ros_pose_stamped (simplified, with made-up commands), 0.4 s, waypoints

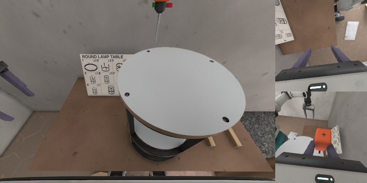R 497 -44 1214, 4 70 -71, 100 -6 0, 41. L 348 421 931, 0 0 -100, -100 4 0, 90. Base. Head 0 50. Camera 147 1 1243, 64 0 -77, 0 -100 0
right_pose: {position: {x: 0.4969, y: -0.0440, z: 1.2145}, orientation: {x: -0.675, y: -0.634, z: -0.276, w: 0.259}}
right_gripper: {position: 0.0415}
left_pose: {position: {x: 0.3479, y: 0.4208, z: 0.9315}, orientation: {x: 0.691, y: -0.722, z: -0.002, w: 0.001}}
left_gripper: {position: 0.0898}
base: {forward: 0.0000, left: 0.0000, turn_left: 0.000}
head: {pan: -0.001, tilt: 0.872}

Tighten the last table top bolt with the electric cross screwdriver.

right_pose: {position: {x: 0.4545, y: -0.1830, z: 1.2177}, orientation: {x: -0.697, y: -0.609, z: -0.284, w: 0.251}}
right_gripper: {position: 0.0316}
left_pose: {position: {x: 0.3475, y: 0.4204, z: 0.9314}, orientation: {x: 0.691, y: -0.722, z: -0.002, w: 0.001}}
base: {forward: -0.0001, left: 0.0000, turn_left: 0.000}
